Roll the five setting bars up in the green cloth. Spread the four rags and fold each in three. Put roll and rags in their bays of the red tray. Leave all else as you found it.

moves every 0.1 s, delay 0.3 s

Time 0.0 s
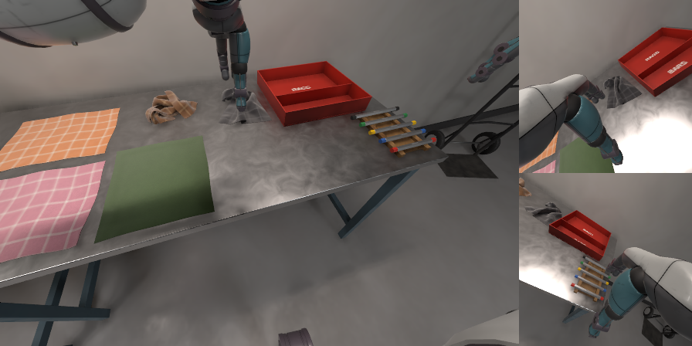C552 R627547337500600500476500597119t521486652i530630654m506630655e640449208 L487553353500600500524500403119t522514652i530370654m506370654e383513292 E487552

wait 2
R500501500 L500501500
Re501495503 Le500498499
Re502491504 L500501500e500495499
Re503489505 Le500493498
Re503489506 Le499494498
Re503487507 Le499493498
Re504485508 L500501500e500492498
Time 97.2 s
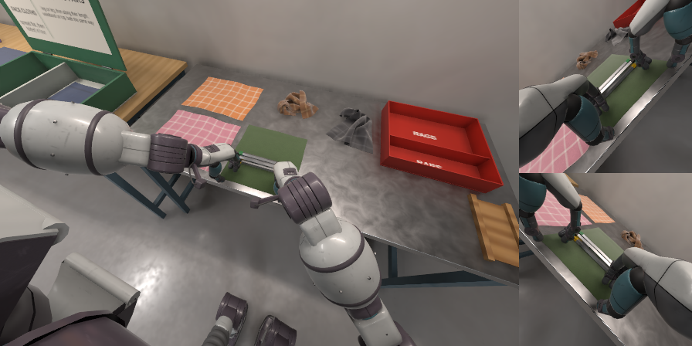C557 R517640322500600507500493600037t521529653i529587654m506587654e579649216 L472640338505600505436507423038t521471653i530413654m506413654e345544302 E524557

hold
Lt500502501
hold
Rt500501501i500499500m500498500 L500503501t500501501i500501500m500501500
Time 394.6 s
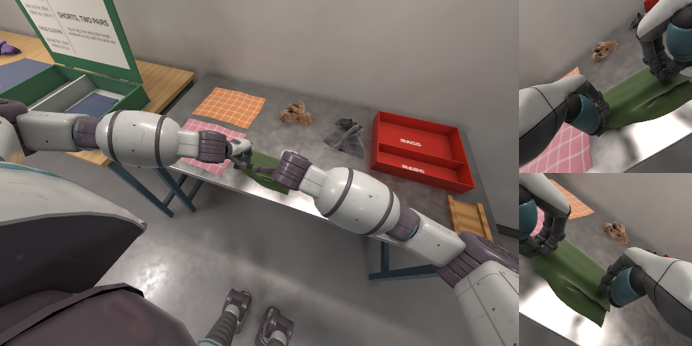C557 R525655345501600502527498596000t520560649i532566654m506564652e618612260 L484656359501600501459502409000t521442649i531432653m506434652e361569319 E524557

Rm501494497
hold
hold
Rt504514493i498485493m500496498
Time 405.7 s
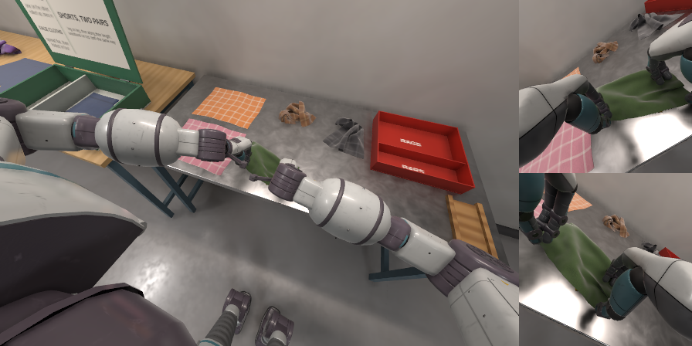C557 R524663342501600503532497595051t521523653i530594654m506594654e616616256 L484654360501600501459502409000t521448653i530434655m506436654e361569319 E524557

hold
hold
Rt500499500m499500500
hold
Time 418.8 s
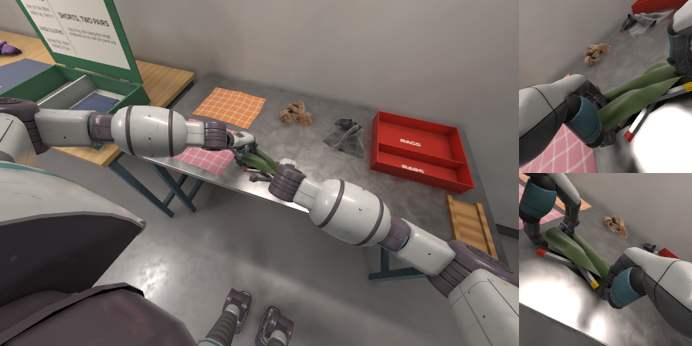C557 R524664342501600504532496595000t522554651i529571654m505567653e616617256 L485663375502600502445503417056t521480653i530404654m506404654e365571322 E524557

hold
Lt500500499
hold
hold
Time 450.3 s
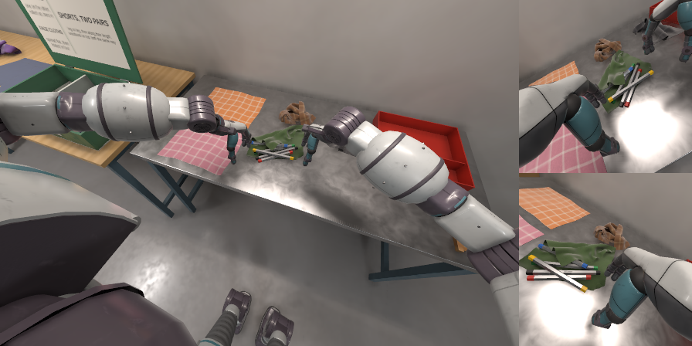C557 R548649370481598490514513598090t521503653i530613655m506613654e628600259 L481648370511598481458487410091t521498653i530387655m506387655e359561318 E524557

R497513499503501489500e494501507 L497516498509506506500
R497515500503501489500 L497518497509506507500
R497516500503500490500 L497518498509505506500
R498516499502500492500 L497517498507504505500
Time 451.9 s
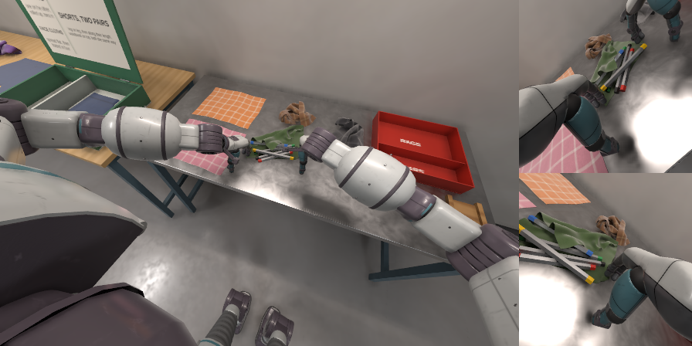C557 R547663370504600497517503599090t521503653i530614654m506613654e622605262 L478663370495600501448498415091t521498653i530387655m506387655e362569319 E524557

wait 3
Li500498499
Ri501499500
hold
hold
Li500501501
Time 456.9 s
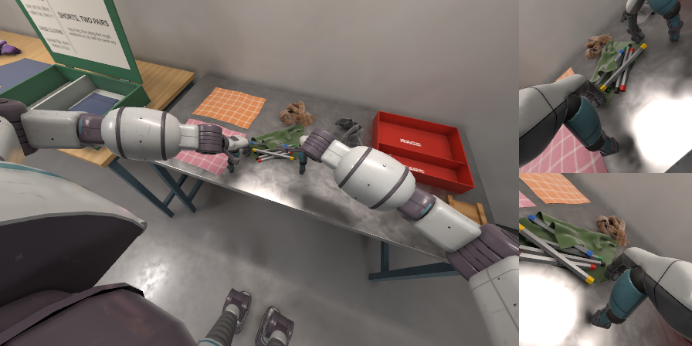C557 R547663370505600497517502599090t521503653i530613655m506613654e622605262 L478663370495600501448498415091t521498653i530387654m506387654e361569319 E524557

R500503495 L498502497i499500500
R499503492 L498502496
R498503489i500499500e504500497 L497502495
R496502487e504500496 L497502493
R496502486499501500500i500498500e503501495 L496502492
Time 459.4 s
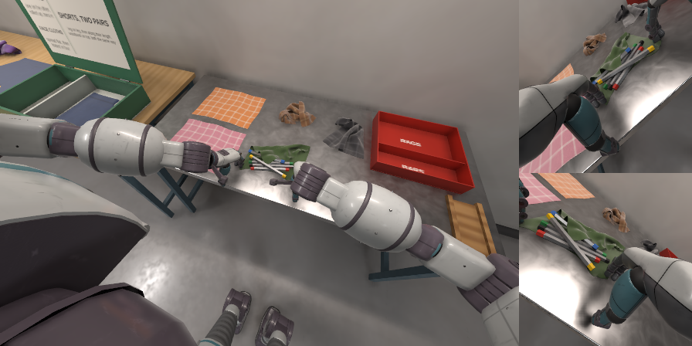C557 R538664337504600496523503597090t521503653i530613654m506613654e626611248 L471663353495600501447499415091t521498653i530387655m506387654e354564312 E524557

hold
hold
hold
Ri500498500
hold
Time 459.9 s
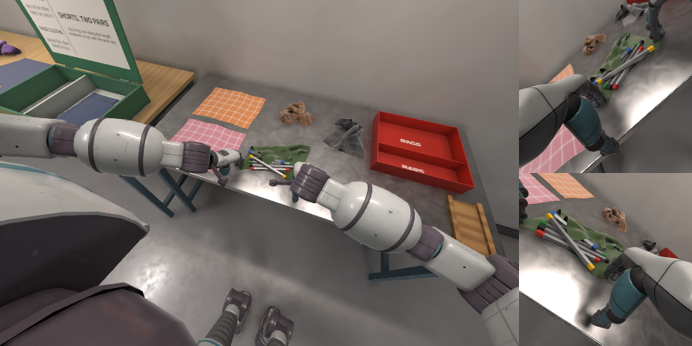C557 R538664337504600497524502597090t521503653i530613655m506613654e626612248 L471663353495600501447498415091t521498653i530387655m506387654e354564312 E524557

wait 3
Ri500499500
Li499503500
hold
hold
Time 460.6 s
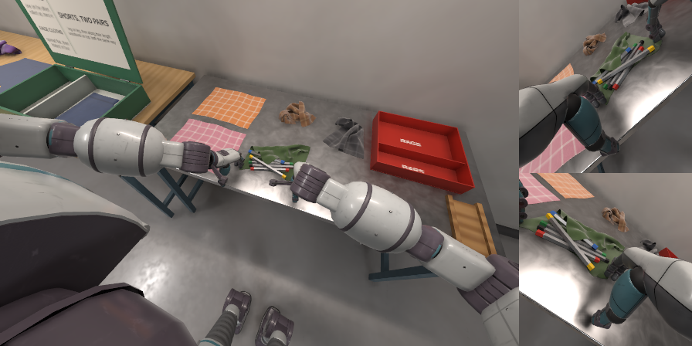C557 R538664337504600497524502597090t521503653i530613655m506613654e626612248 L471663353495600501447498415091t521498653i530387655m506387654e354564312 E524557

L499497499i500503500
L500489499
Ri499499499 L501481499
L502478498i500498500
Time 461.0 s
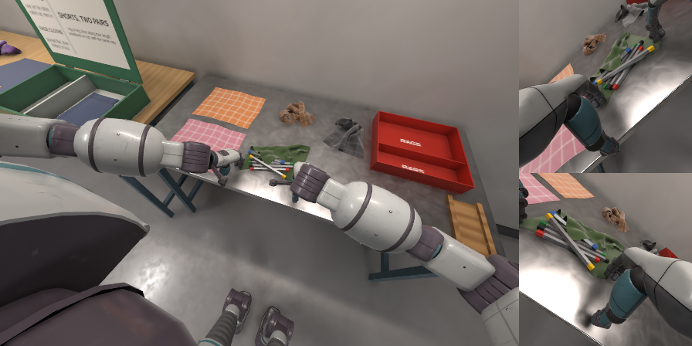C557 R538664337504600497524502597090t521503653i530613655m506613654e626612248 L471663353495600501447498415091t521498653i529387654m506387654e354564312 E524557

L505482498499500501500
L510487501498499501500
Ri500498501 L518490505497498501500i500499500
Ri500498501 L524491508496497501500
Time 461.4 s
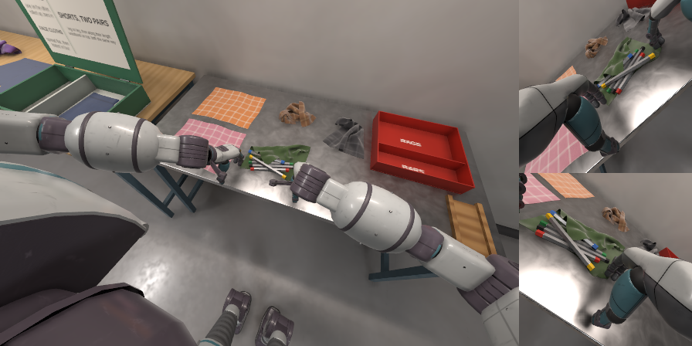C557 R538664337504600496524503597090t521503653i530613654m506613654e626612248 L471656352494600501448498415090t521498653i529389655m506387654e353561311 E524557

L530492511494497502500
L534491514493496502500
L536492515493496502500e536515531
L537492515493496502500
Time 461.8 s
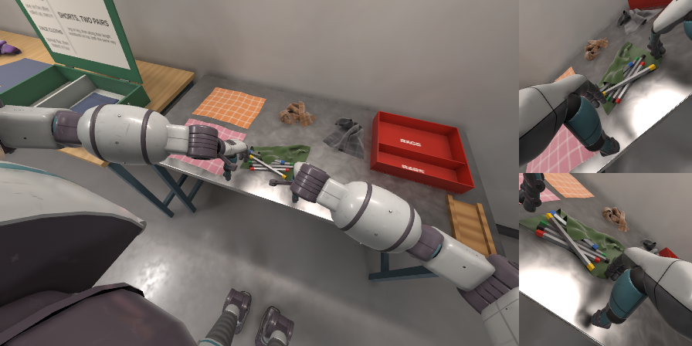C557 R538664337504600496524503597090t521503653i530613654m506613654e626612248 L479651354493600496450493413090t521498653i529387655m506387654e357564316 E524557

Ri500499501 L535492515493496503500
L532494514493496503500
L526495512495496502500
L520497508496497501500
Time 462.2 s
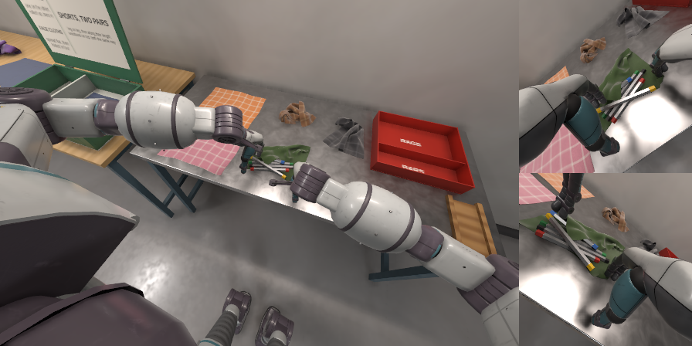C557 R538664337504600496524502597090t521503653i530613654m506613654e626612248 L494648359491598484456482412090t521498653i529387655m506387654e371570328 E524557

L512497505
L505499503
hold
Ri500500499
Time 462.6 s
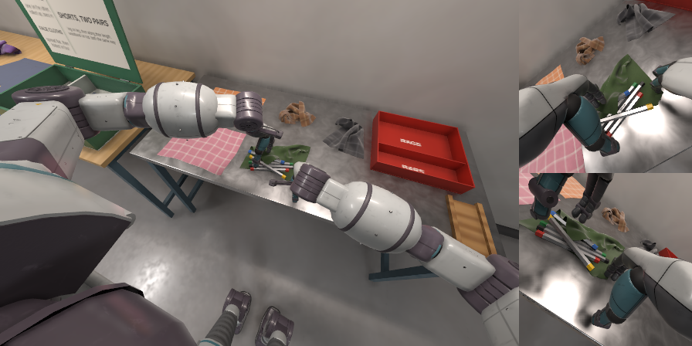C557 R538663337504600497524502597089t521503653i530613655m506613654e626612248 L504646363490597476461474412090t521498653i529387655m506387654e383574336 E524557

hold
hold
hold
hold
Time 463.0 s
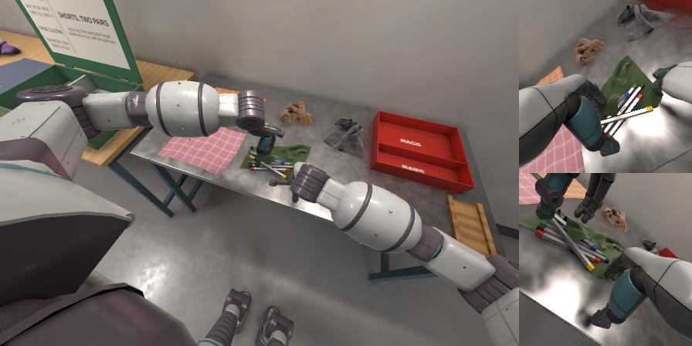C557 R538664337504600497524502597090t521503653i530613655m506613654e626612248 L504646364490597477461474412090t521498653i529387655m506387654e385575337 E524557

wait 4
Ri500499501
hold
hold
Ri501499500
L500503499
L500508497
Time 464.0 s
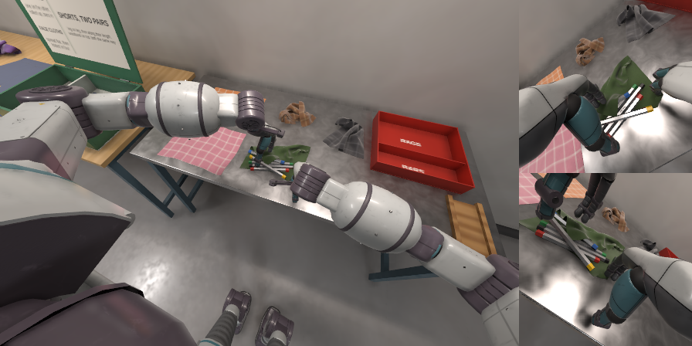C557 R538664337504600496524502597090t521503653i530613655m506613654e626612248 L504646364490597477461474412090t521498653i529387655m506387654e385575337 E524557

L499514494
L499518492
L499517492
R500502500 L500514494
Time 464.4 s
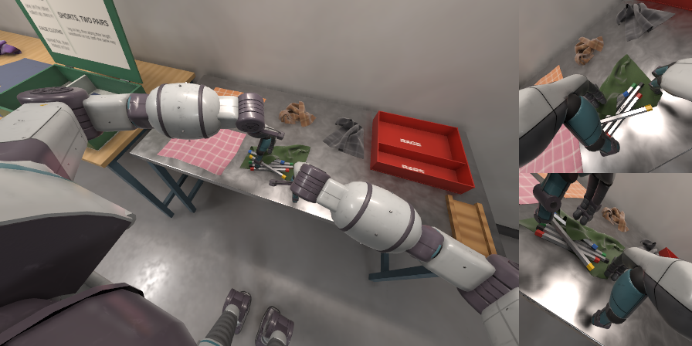C557 R538664337504600497524502597090t521503653i530613655m506613654e626612248 L504648363490597477461474412090t521498653i529387655m506387654e385575337 E524557

L500509498e501500500
Ri499500500 L501504503
L501499507
L502498509
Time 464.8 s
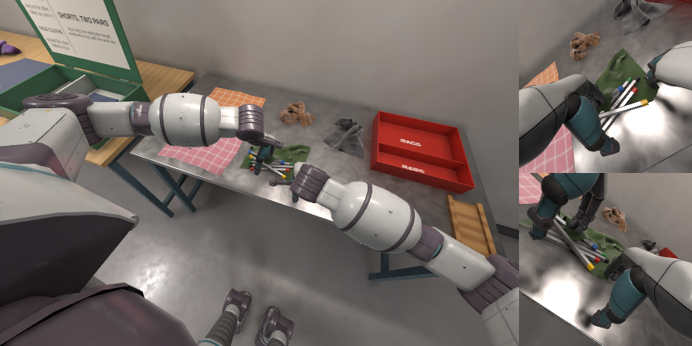C557 R538664337504600497524502597090t521503653i530613655m506613654e626612248 L504654360490597477461474412090t521498653i529387655m506387654e385579335 E524557

L502499511
L502501511i501499500
L502503510
L502505510
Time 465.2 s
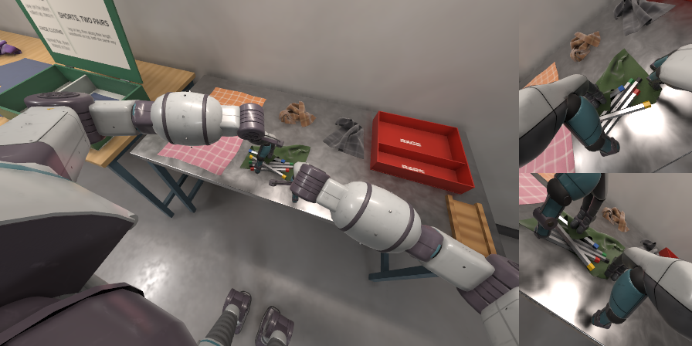C557 R538664337504600496524502597090t521503653i529613654m506613654e626612248 L505654363489597477461474412090t521498653i529388655m506387654e386578336 E524557

Ri501499501 L502506510
L502507509
L501507509
L501509510i499499500m500499500
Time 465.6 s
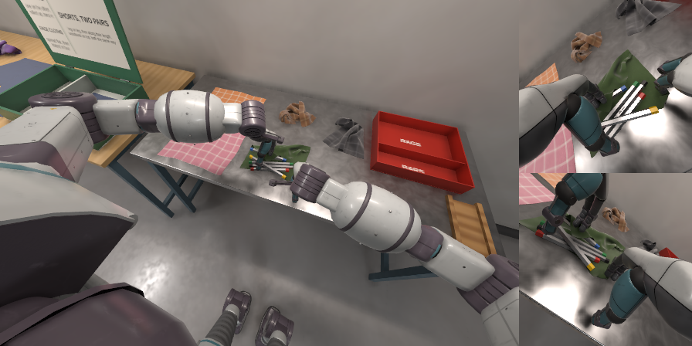C557 R538664337504600496524502597090t521503653i529613654m506613654e626612248 L505656367489597477461474412091t521498653i530387655m506387654e387578337 E524557

L500509511i499497500
Ri500499500 L500509512i499495500m500497500
L499509513i500493499
Ri500498499 L500509514i500491499m500496500
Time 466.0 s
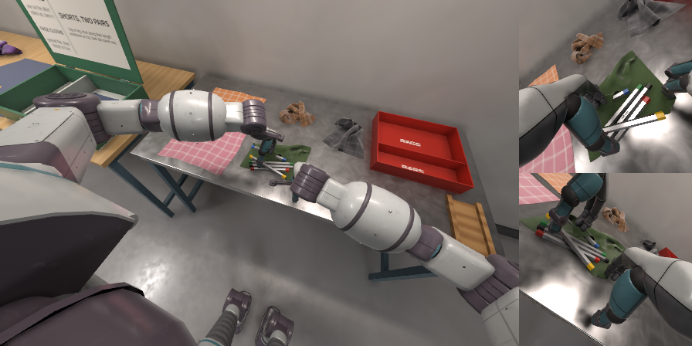C557 R538664337504600497524502597090t521503653i530614655m506613654e626612249 L507657372490597478460476411087t521498653i530392655m506389654e388579338 E524557

L500509515i500489499
L500509516i499488500m500495501e508499506
L499509517i499487499
L499510518i499488499
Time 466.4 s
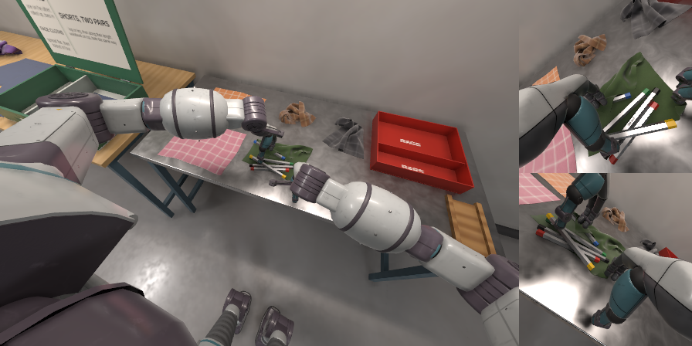C557 R538664337504600497524502597090t521503653i530614655m506613654e626612248 L507657377491597479460477411087t521498653i530393654m506388654e389580339 E524557

Ri499497501 L500507522498499502500i499489499m500501500
L502500525500498501500i500499500m500502499
L501500524500498500500i500502500
L501501524501498500500i501504500
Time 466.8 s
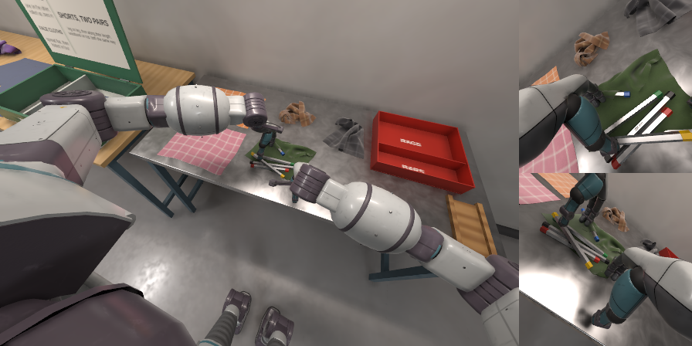C557 R538663337504600497524502597090t521503653i530613654m506613654e626612248 L507659383490597477460475412095t521498653i529381654m506384655e391579339 E524557

Ri500499500 L500502526i501504500m500501500
L500502525501498499500i501503500
L500501523501498499500i500503500e506497504
L501501520
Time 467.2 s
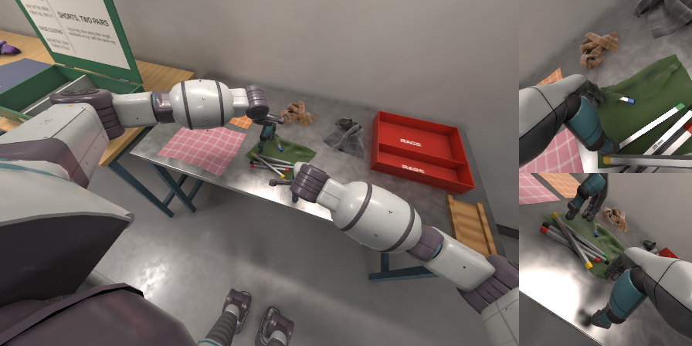C557 R538663337504600496524502597090t521503653i529613655m506613654e626612248 L507659393490597477463475410093t521498653i530383654m506386654e395579341 E524557

L501500518502499500500
L500502513
L500501508501499500500
L500501504i500500501
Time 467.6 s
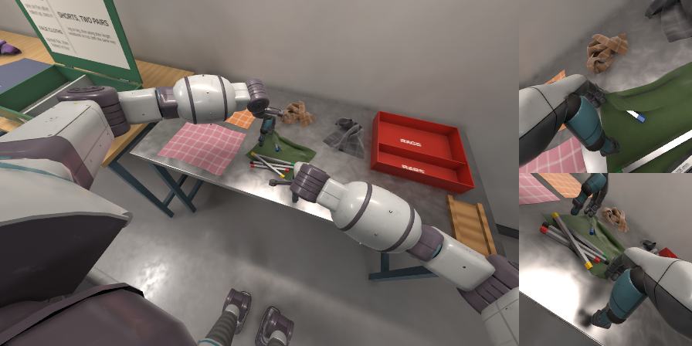C557 R538664337504600496524502597089t521503653i530613655m506613654e626612248 L507659402492597478464476410091t521498653i530387654m506387654e398579343 E524557

Ri500499500
hold
hold
L498494501501502499500i500499500
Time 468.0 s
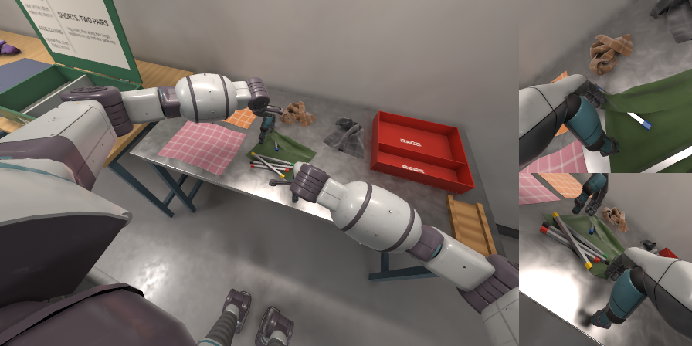C557 R538664337504600496524502597090t521503653i530613655m506613654e626612248 L507659406492597479466477409091t521498653i530387655m506387654e400579344 E524557

L496487501501504499500
Ri500500501 L495483502502506499500
L497484501502508499500t500497500m500502500
L499488500502509499500t500493500i500503499m500505500
R501502500i501500500 L500492499502510499500t500490500i500507499m500509500
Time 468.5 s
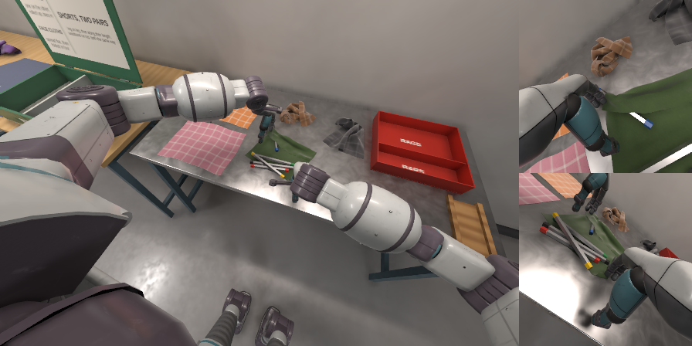C557 R538664337504600496524502597090t521503653i530613654m506613654e626612248 L507658406492598480464478409091t521498653i530387655m506387654e398578343 E524557

L502496498502512498500t500489500i500510499m500511500
L504497497502514497500t500489500i500510500m500511500
L506497495501516497500t500489500i500511500m500511500e495494499
L507497494501517497500t500490500i500511500m500511500
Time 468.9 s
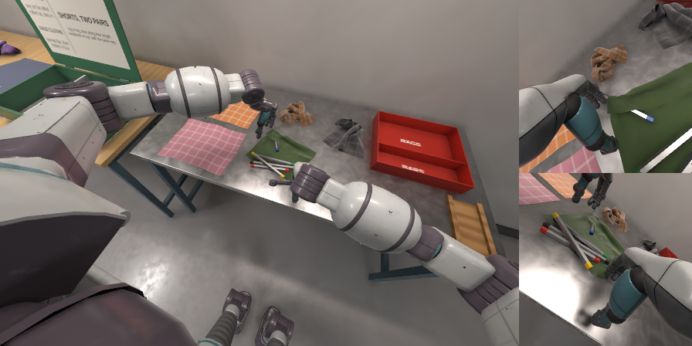C557 R538663337504600497524502597090t521503653i530613655m506613654e626612248 L506652406491598484453482414084t522494653i530389655m506390654e395576343 E524557

L508497494502518497500t500491500i500511500m500511500
Ri500500499 L508499492502518497500t500491500i500511500m500510500
L508498492501518497500t500492500i500509500m500505500
L508498492501518497500t500498500i500504500m500503500
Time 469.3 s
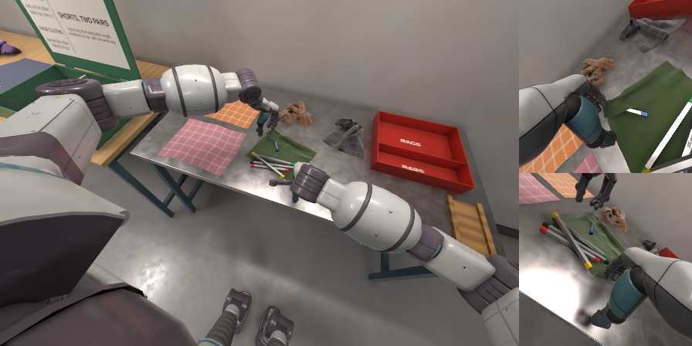C557 R538664337504600496524502597090t521503653i530613655m506613654e626612248 L508650405492599489433486427054t522479653i530403654m506406654e393574342 E524557

L509498493501518497500t500498500i500503500
L509499492501518496500i500501500
L509499492501518496500t500490498i500506499m500503499
Ri499499501 L508499492501518497500t500499500i500501500m500501500e504499503
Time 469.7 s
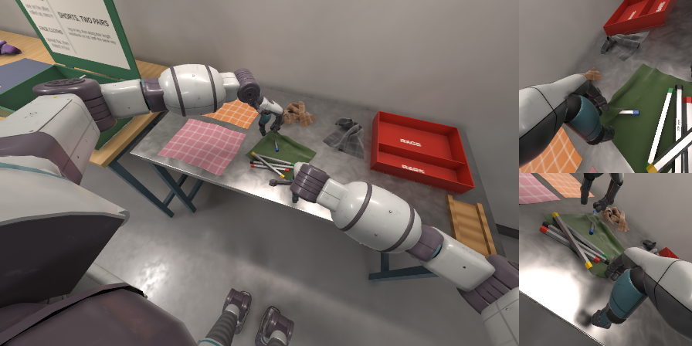C557 R538664337504600496524503597090t521503653i530614654m506613654e626612248 L512649401493600494415491447035t522470653i530415654m506414654e392574342 E524557

L508499493500517498500t500495499i500502500m500502500
L508499493500515498500t500503501i500497501m500499501
L507500494500513498500
L506499495501512498500
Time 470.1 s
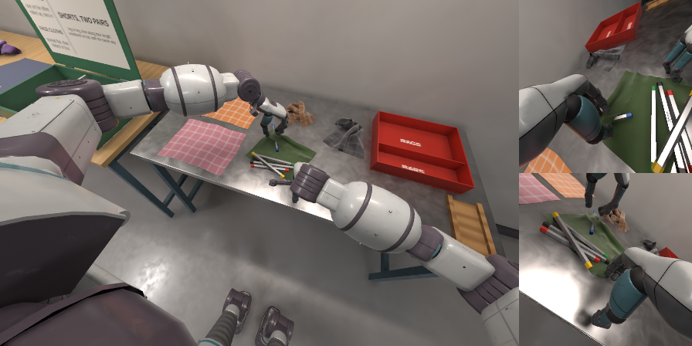C557 R538664337504600496524503597090t521503653i530614654m506613654e626612248 L515649399496600498405496468029t522466652i530418654m506416654e393574342 E524557

Ri500499500 L505500496500510498500
L504500497500507499500
hold
L500500500500501500500
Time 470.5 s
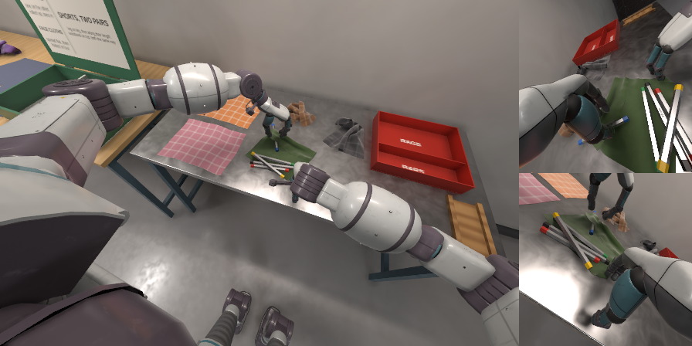C557 R538664337504600496524502597090t521503653i529613655m506613654e626612248 L518648396499600500400499491031t522467653i530416655m506416655e395575343 E524557

hold
hold
Ri501499500 L500502509t500499500i500502500m500502500
L500503520t500497500
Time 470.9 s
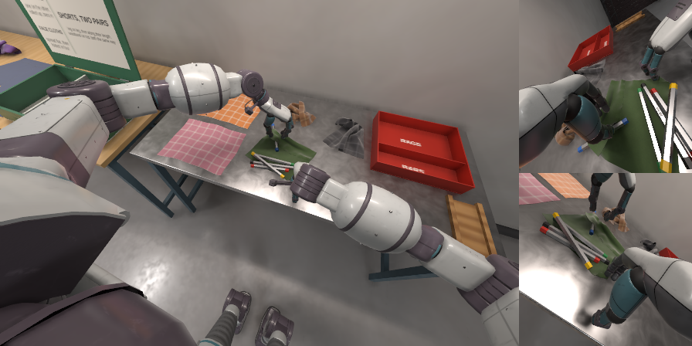C557 R538664337504600496524502597090t521503653i530613655m506613654e626612248 L519648395500600500400500498032t522468653i530416655m506416655e396576343 E524557

L500505530500499500500t500499500
L499506536e517501507
L498507539500498500500e520501508
L499507541e523503508
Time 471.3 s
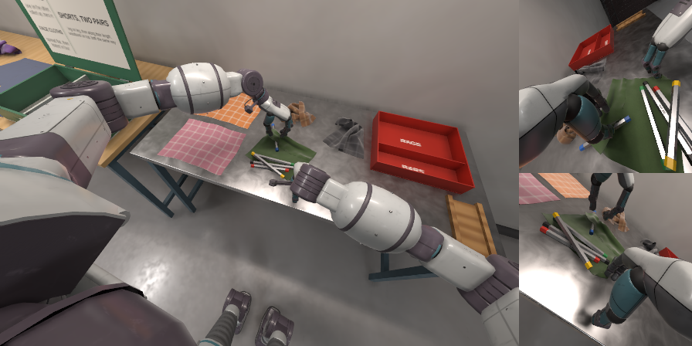C557 R538664337504600496524503597090t521503653i530614654m506613654e626612248 L519648399500600500400500498030t522467653i530417655m506417655e398576344 E524557

Ri500499501 L499509539e524505508
L499509535501499500500
L499509527
L500509518501499500500
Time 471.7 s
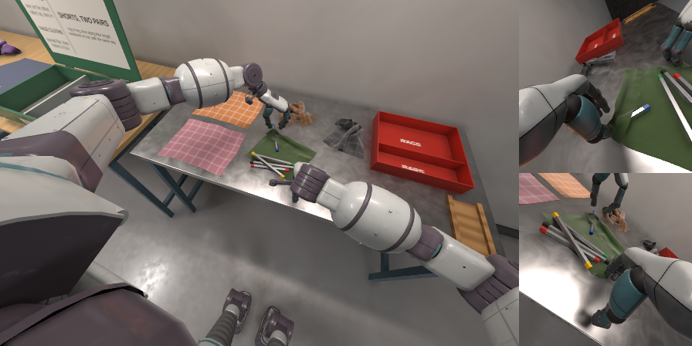C557 R538664337504600496524503597090t521503653i530613654m506613654e626612248 L519651412500600499400500496029t522466653i530418655m506418655e407578347 E524557

Ri500499500 L500511509
L500514503
L500516500
L500517500
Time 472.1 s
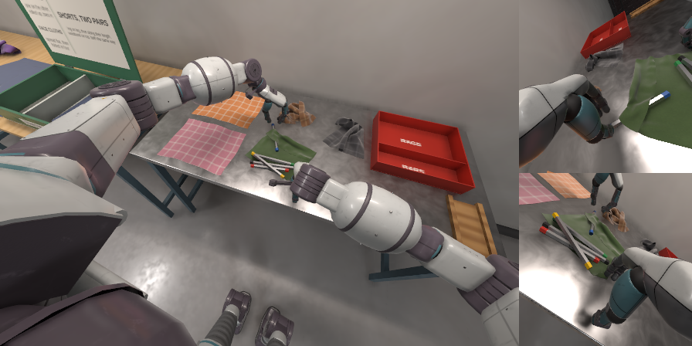C557 R538663337504600497524502597090t521503653i530613655m506613654e626612248 L518654425500600499400500495029t522466653i530418655m506418655e415580349 E524557

Ri500499499 L500515500
L500511500
L500506500
Ri499499500 L500503500t499500500
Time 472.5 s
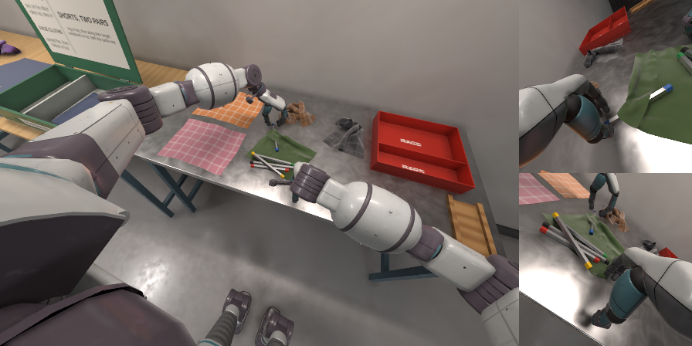C557 R538663337504600497524502597090t521503653i530613655m506613654e626612248 L518660426500600500400500495029t522466653i530418655m506418655e417583349 E524557

hold
hold
Ri500498501 L500502499
L500501498t499499500i500502500m500502500
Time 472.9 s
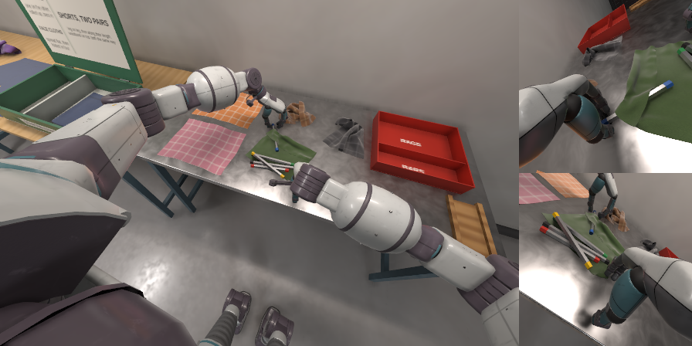C557 R538664337504600496524503597090t521503653i530613654m506613654e626612248 L518663427500600500400500494029t522466653i530418655m506418655e418584349 E524557

L500501498t500497499
Lt502488497i500508498m500504498
Lt503479494i500513496m500507497
Lt503477493i500515495m500508497
Lt502478492i500515495m500508498
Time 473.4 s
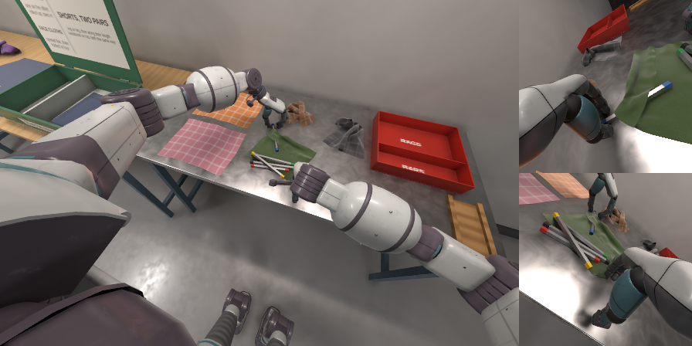C557 R538663337504600496524502597090t521503653i529613655m506613654e626612248 L518663426500600500400500494027t521466653i530419655m506419655e417584348 E524557

Lt501485495i499512496m500505499
Lt501489497i499510497
Ri501499500 Lt500493498i499507498m500504499
Lt500497500i500504500m500502500
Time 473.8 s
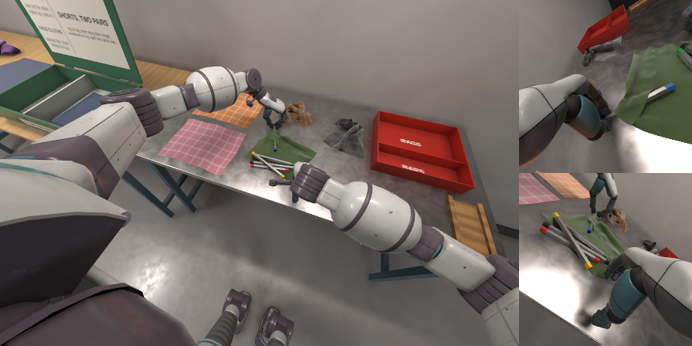C557 R538663337504600496524502597090t521503653i529613655m506613654e626612248 L518663426500600500400500494006t523452650i530427652m506425653e417584348 E524557

Lt500501500i500501500m500500501
Ri500499500 Lt500504502i500498501m500498501
hold
Lt500500501i501500500m500501500
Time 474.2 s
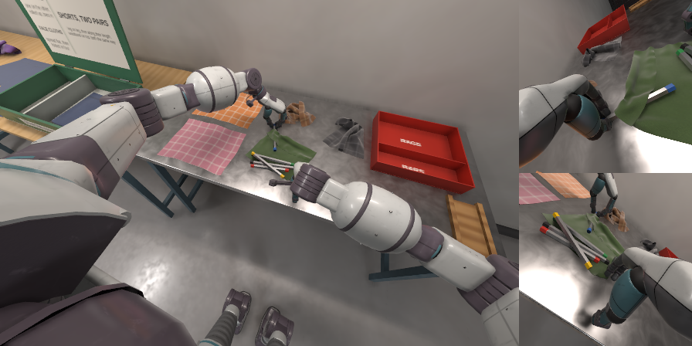C557 R538663337504600496524502597090t521503653i530613655m506613654e626612248 L518663426500600500400500495006t522453651i529428653m506426653e417584348 E524557

hold
Lt500497499i500502500
Lt500497499m500502500
Ri500500501
